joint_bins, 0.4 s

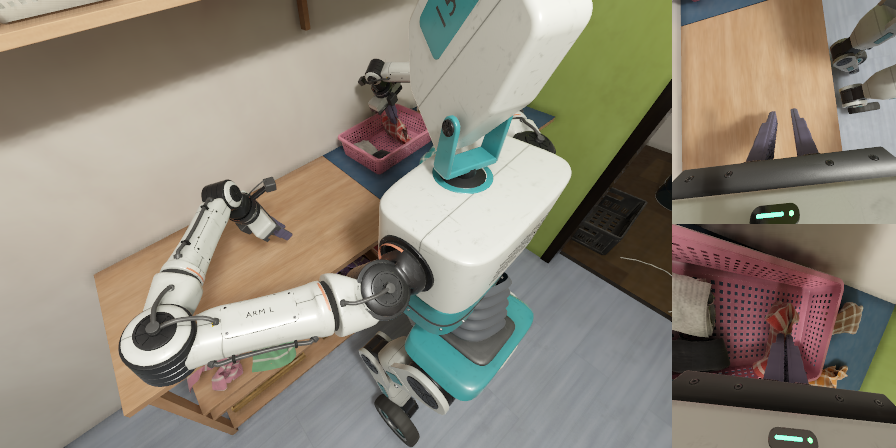R joints 104 35 -116 56 -98 89 20, 607 -452 118, 3 -46 -88, -2 -89 46, 3. L joints 123 69 -120 116 116 -64 -54, 423 218 141, 11 -43 -89, -99 3 -14, 24. Torso joints 301. Base. Camera -118 419 773, 54 -38 -75, -66 -75 -9

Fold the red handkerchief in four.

155 145 143 136 144 146 101 0 128 128 128 128 128 128 128 49 128 128 128 128
